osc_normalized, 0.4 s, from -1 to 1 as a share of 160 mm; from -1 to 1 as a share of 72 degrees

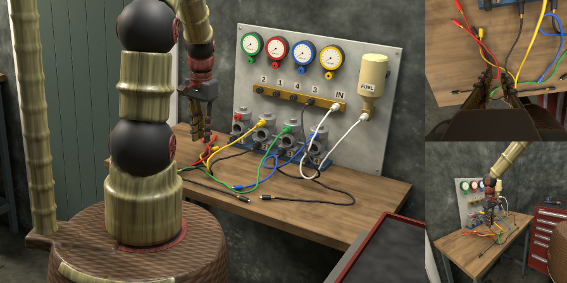R 594 -11 109, 3 -4 -100, -46 -89 2, 22. Base. Camera -915 -298 746, 91 15 -39, 18 -98 3

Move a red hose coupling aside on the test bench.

[0.647, 0.123, -0.039, 0.005, 0.031, 0.467, 0.66, 0.000, 0.000, 0.000]
